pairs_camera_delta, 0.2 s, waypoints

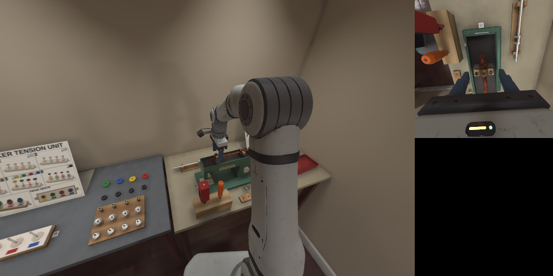R 52 81 759, 0 79 62, -32 -58 75, 66. Base. Camera 767, 0 -79 -62

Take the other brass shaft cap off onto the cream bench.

position x=+0 y=+13 z=+11 rotation rx=+0.1 ry=+0.0 rz=+0.0 | base forward=+0 left=+0 turn_left=+0.0
